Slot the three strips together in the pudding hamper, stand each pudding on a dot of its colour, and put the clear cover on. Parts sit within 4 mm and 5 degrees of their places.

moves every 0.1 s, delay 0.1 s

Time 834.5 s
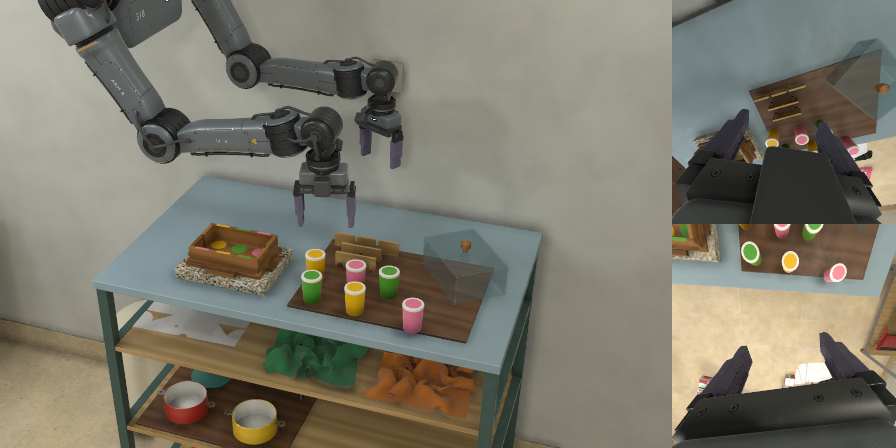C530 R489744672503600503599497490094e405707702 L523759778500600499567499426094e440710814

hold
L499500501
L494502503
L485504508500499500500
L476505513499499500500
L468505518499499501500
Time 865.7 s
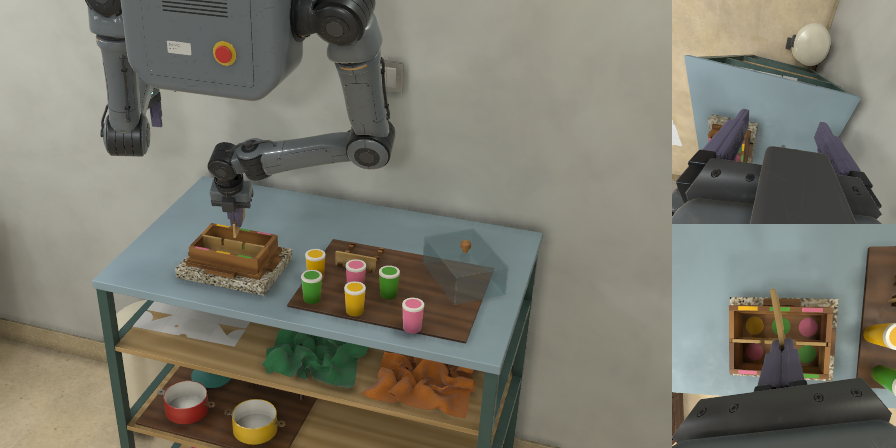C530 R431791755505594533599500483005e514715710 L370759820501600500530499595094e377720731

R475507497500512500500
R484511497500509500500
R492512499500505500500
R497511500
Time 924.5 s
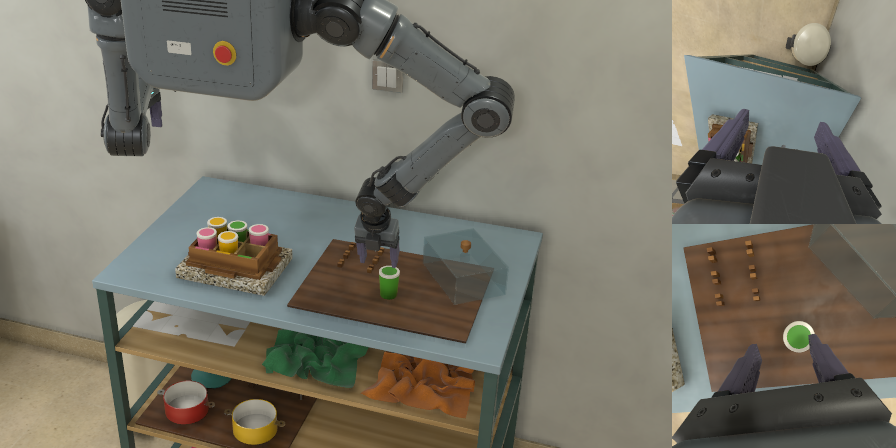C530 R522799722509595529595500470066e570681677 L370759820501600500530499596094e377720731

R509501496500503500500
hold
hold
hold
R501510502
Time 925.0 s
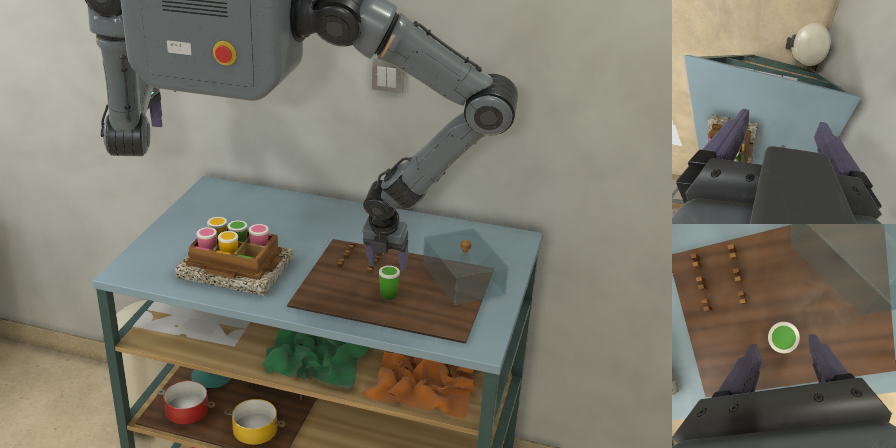C530 R526800721510595529594500466066e571679675 L370759820501600500530499596094e377720731

R502519505
R501519506
R501516505
R502511503
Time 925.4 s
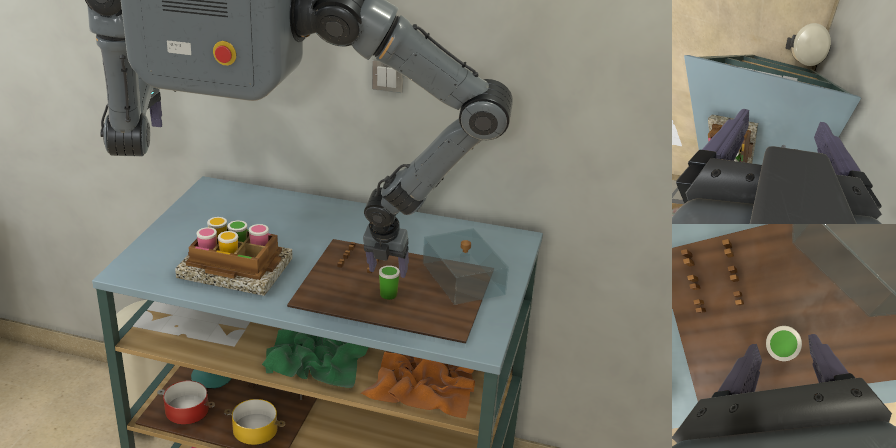C530 R526806722510595529594500466066e568683677 L370759820501600500530499596094e377720731

R501506502500500500480
R500503501
R500502500
R500501500
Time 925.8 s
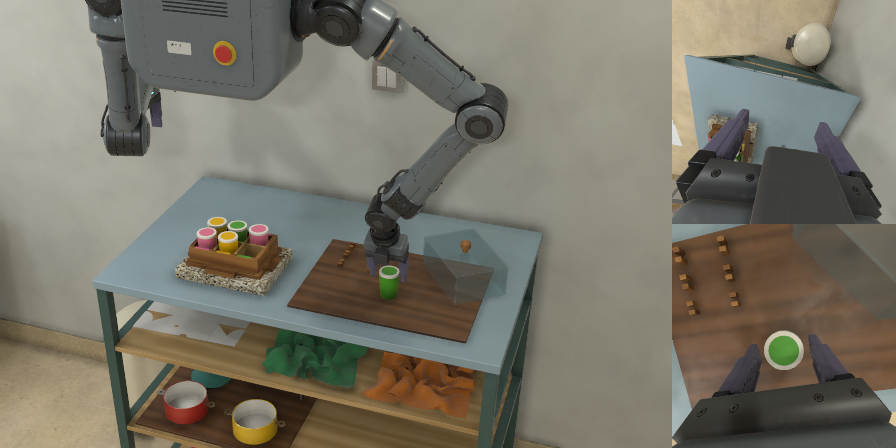C530 R527810723510595529594500466066e567685678 L370759820501600500530499595094e377720731

hold
hold
hold
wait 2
R498489501500499500500
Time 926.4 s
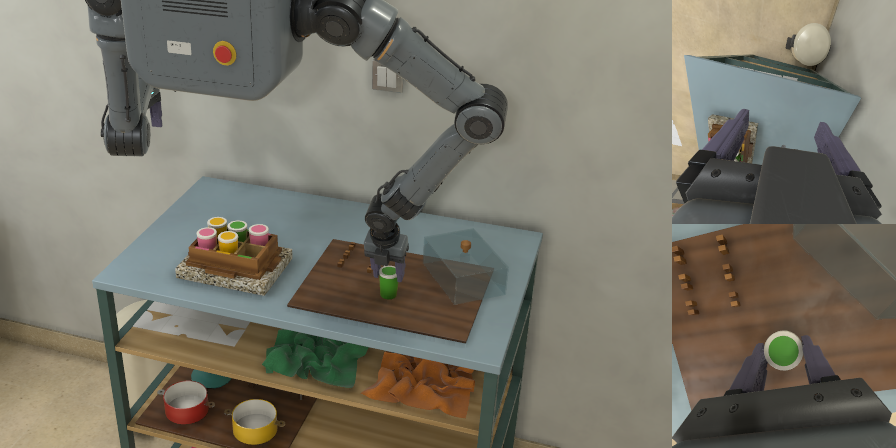C530 R527810723510595529594500466048e567685678 L370759820501600500530499596094e377720731

R494478502500497500500
R483471505500493500500
R469469508500490500500
R458471511500488500500
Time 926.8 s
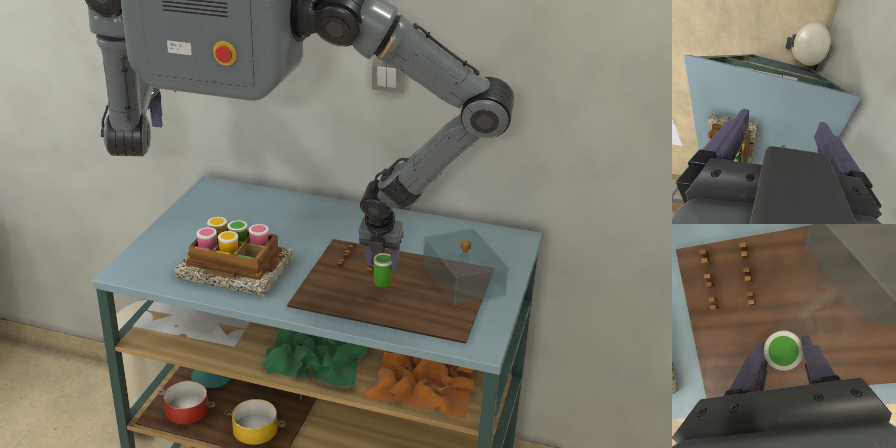C530 R521800725508595529596500474048e569681677 L370759820501600500530499595094e377720731

R454474512500488500500
R452477513500488500500
R451480513500487500500
R450482513500487500500e487517522
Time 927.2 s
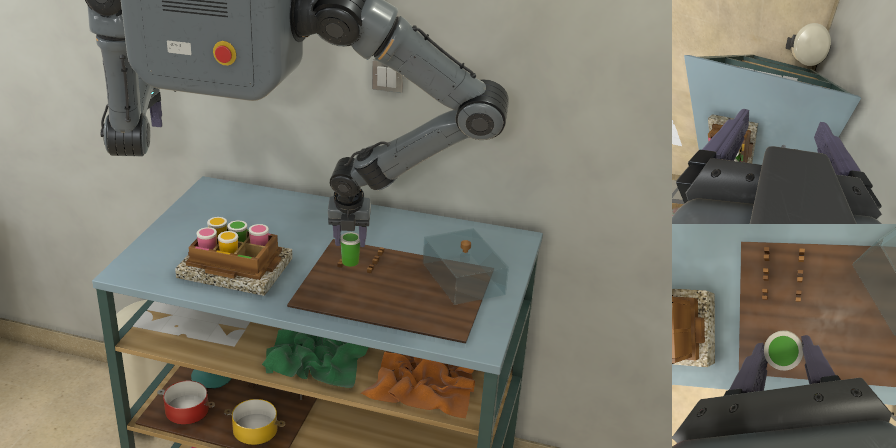C530 R500789730503595530600500492048e568684681 L370759820501600500530499596094e377720731

R449483513500488500500
R449484514500488500500
R449486513500488501500
R449488513500487501500
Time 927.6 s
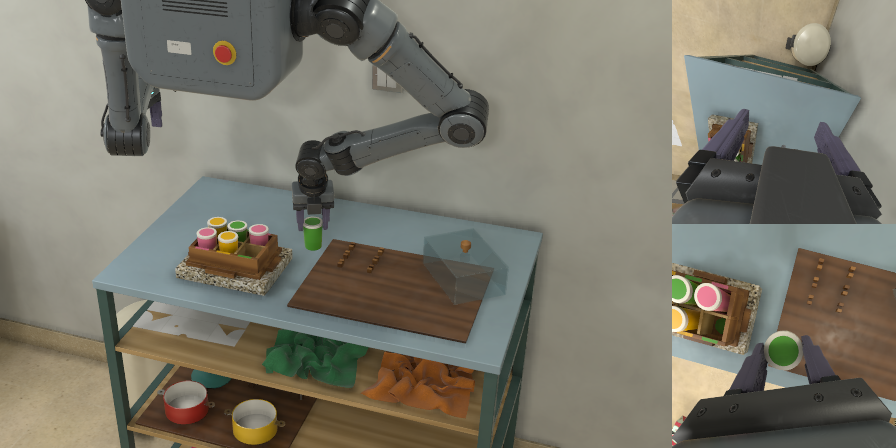C530 R478781736497595530599499512048e560693691 L370759820501600500530499596094e377719731

R448489513500487500500
R447492513500488500500
R449496513500488500500e459526508
R455502511500489500500e463521510
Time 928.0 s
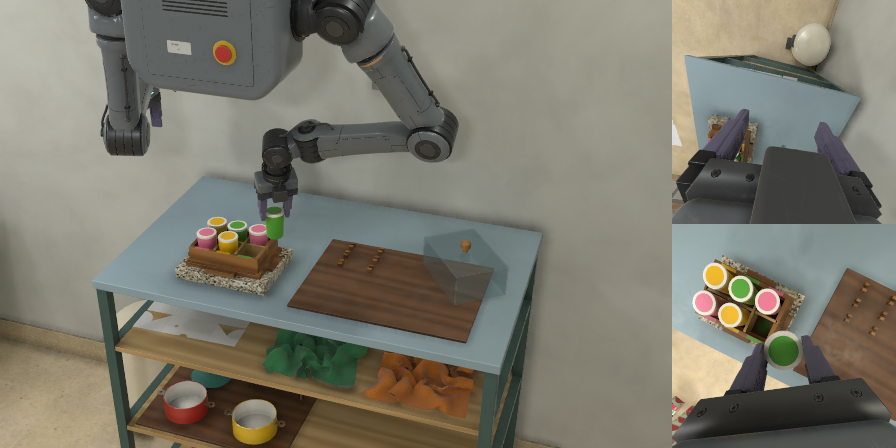C530 R454777742491595529595500531048e545704697 L370759820501600500530499596094e377719731

R463508509500491501500e470513514
R478517506500494501500e483505516
R492523502500496500500e493499515
R499523500e498498512
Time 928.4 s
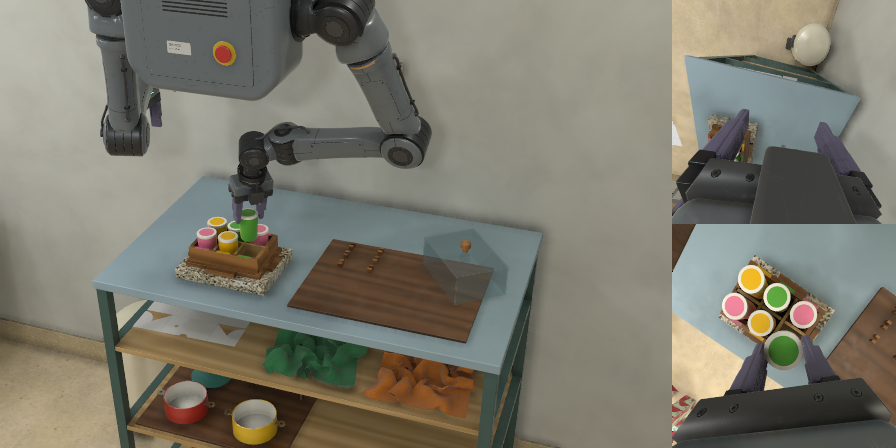C530 R441783745487595528591500542048e532711703 L370759820501600500530499596094e377720731

R501518500e499498508
R501510500e500499504
Re500500501
R500500500
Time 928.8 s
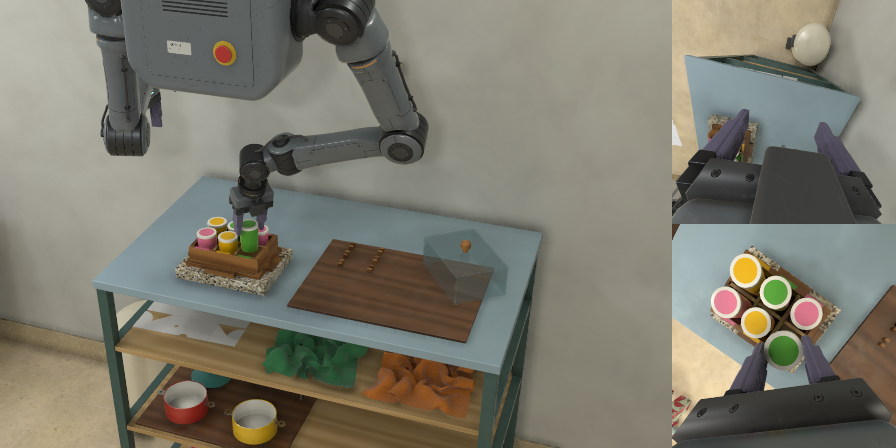C530 R441789745487595528590500543048e531710707 L370759820501600500530499595094e377720731

hold
R500501500
R500505500
R499510500
R499515500
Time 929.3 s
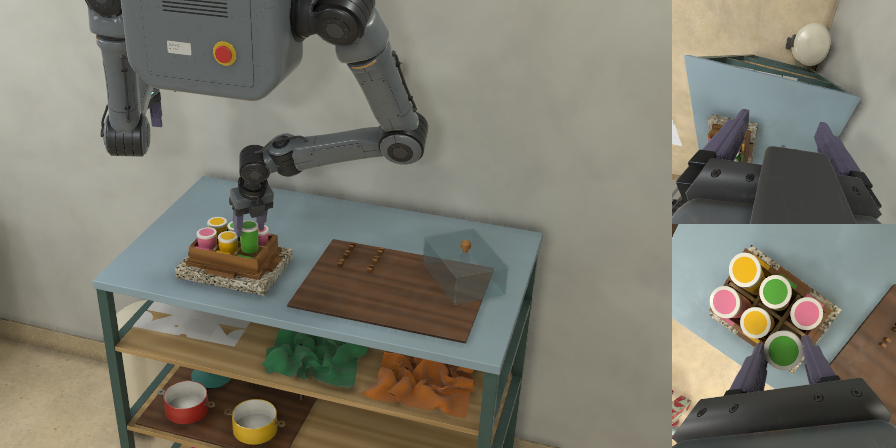C530 R441790745487595528590500543048e531710707 L370759820501600500530499596094e377720731

R500518500
R501517500
R500514500
R500509500
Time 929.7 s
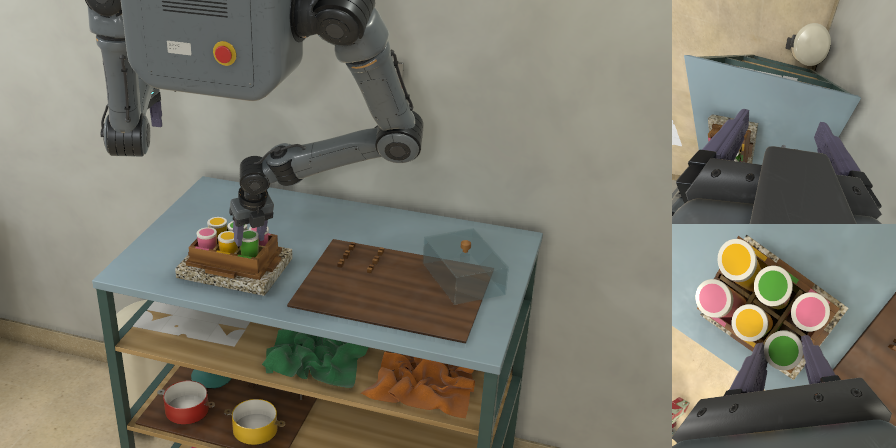C530 R441798745487595528590500543048e529710709 L370759820501600500530499596094e377720731

R500506500500500500508
R500503500
hold
hold
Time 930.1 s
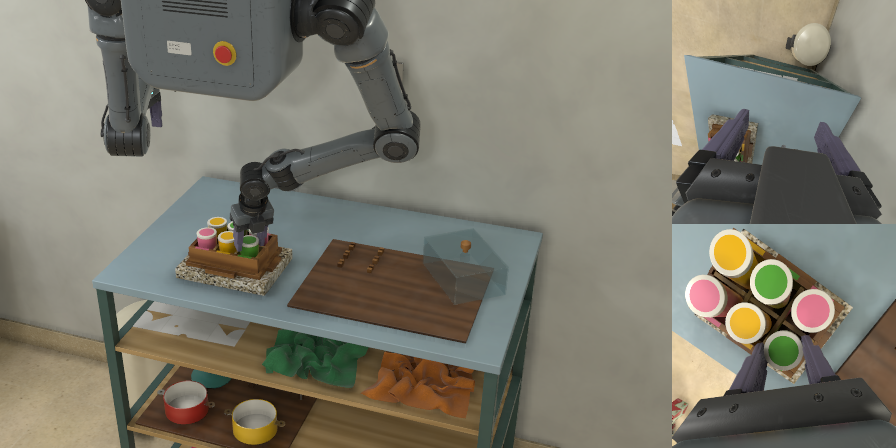C530 R441801745487595528590500543048e528711710 L370759820501600500530499595094e377720731

hold
hold
R500500500
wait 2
R501491499
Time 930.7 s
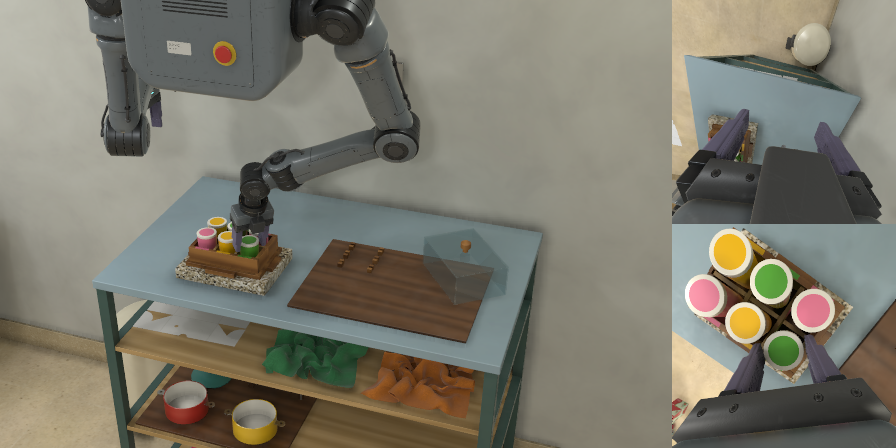C530 R441801745487595528590500543056e528711710 L370759820501600500530499596094e377720731

R503483498
R509484498500502500500
R517488497500504500494
R531490498500507500500
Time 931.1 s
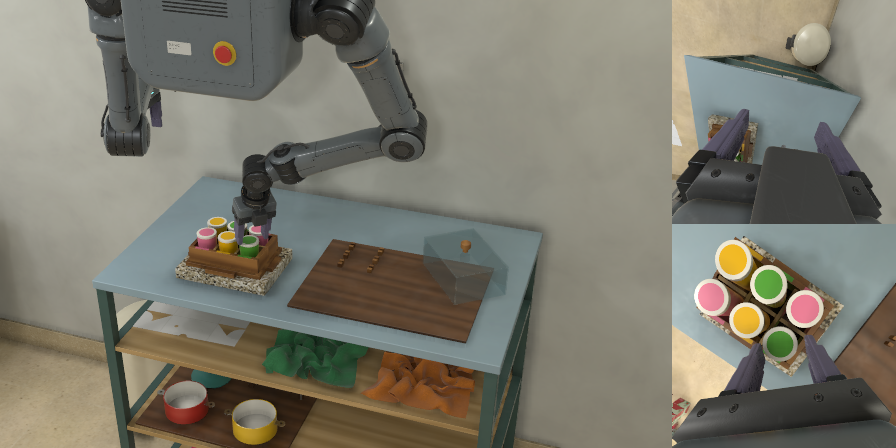C530 R443795744487595528591500541056e531710708 L370759820501600500530499596094e377720731

R543492499501509500500e532487484
R549494499501510500500
R551495498501511500500
R552496499501511500500
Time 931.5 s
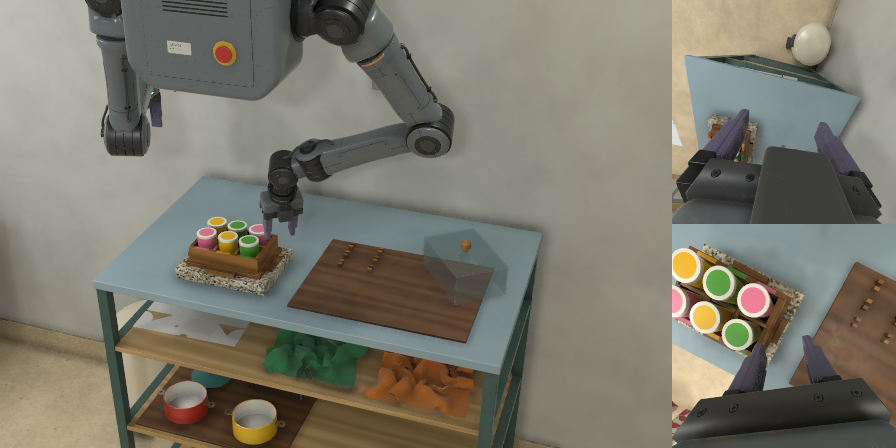C530 R463791743491595530596500528050e544704702 L370759820501600500530499595094e377720731

R553497499500511500500
R553497499500511500500
R552497499501510500500
R553497499501510499500
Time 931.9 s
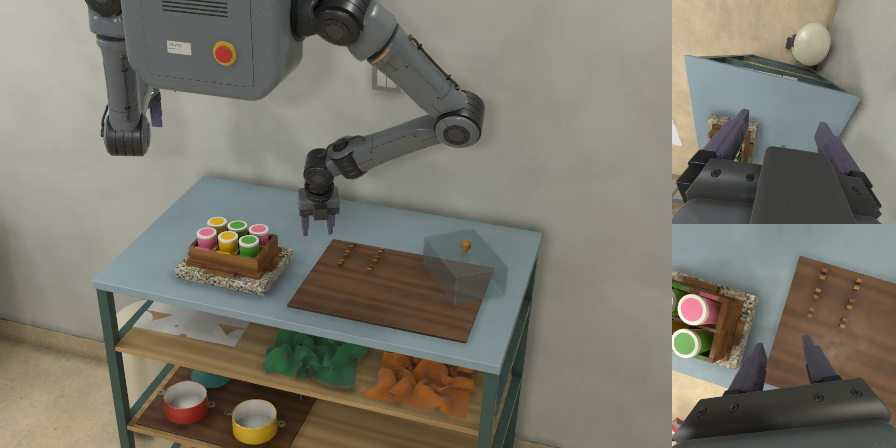C530 R486790743496595532599500511050e558694694 L370759820501600500530499596094e377720731

R552498499500511500500
R552498499500511500500
R553498499500511500500
R553498499501511500500
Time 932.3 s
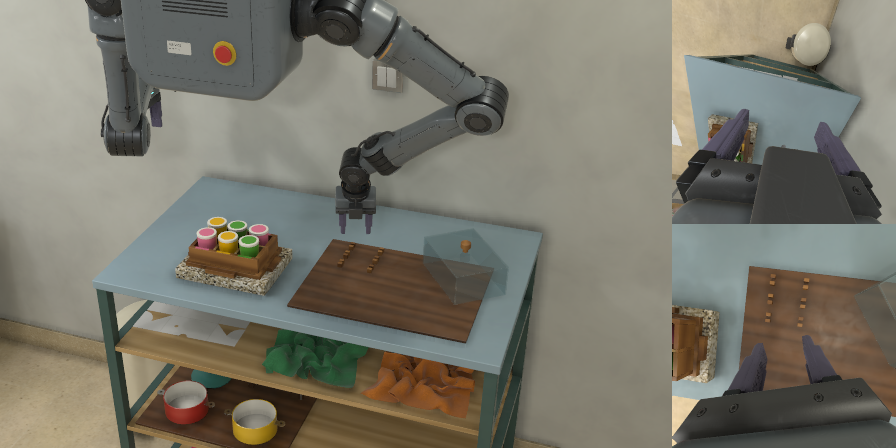C530 R510789743502595533600500495050e568684685 L370759820501600500530499596094e377720731

R553499499501511499500
R552499498500511500500
R553498499500511500500
R553499499501511500500
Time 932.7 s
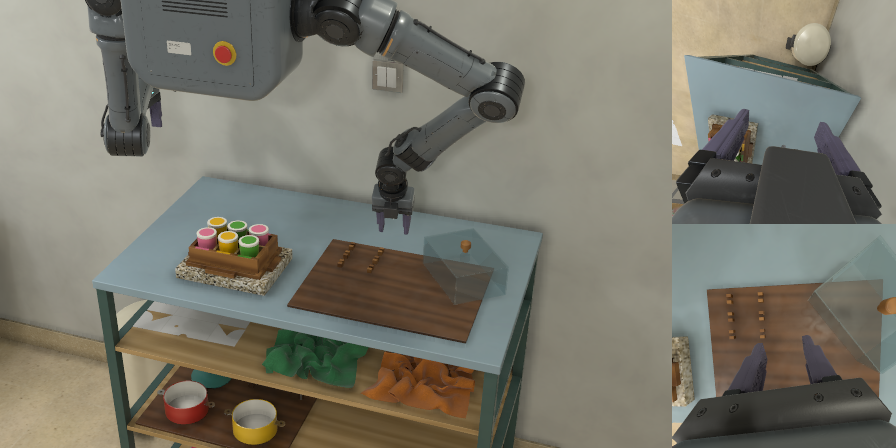C530 R533788742507594532597500478050e574674679 L370759820501600500530499596094e377720731

R552499499501510500500
R552499499500510500500
R552499499500511500500
R547499499501510500500
